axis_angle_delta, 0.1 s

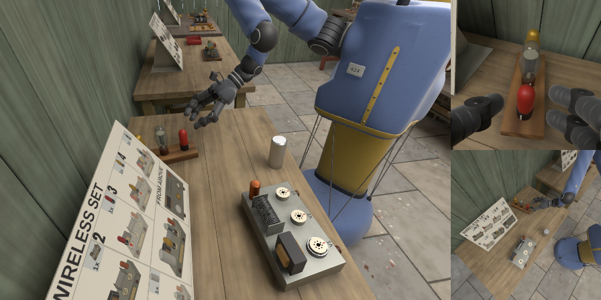R 755 -336 141, 77 -28 -58, -34 -94 0, 49, tips 0 -36 176, 15 35 178, -15 35 178. Base. Camera 1180 239 568, -55 -55 -63, -71 71 0

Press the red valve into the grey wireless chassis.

position: 0.9 -0.4 -1.3; rotation: 0.12 0.09 -0.99 0.5; gripper: 4.9; thumb: 0.0 0.0 0.0; index: 0.0 0.0 0.0; middle: 0.0 0.0 0.0
base: 0.0 0.0 0.0
